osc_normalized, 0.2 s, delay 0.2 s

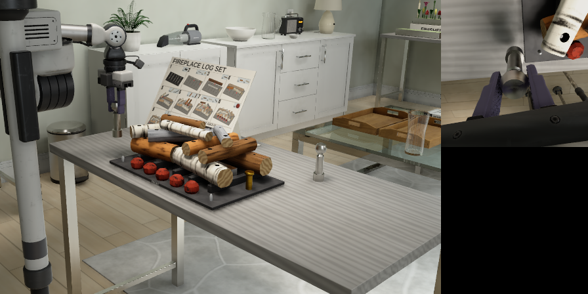R 578 245 164, 0 0 -100, 15 -99 0, 33. Base. Camera -304 -1169 565, 65 70 -30, 73 -68 2

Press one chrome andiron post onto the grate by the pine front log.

[0.002, -0.010, 0.028, 0.000, 0.000, 0.000, 1.00, 0.000, 0.000, 0.000]
